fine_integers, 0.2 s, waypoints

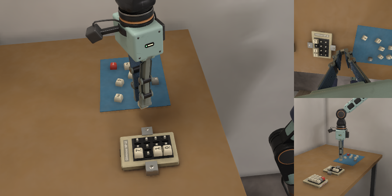R 582 90 81, 0 0 -100, 40 -92 0, 14. Base. Camera 592 695 590, -3 -76 -65, -100 7 -4
58198,9050,8124,-30730,-6372,34,1424,0,0,0

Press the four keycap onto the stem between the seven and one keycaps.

58113,20134,6788,-31353,-331,40,1190,-42,-2,1
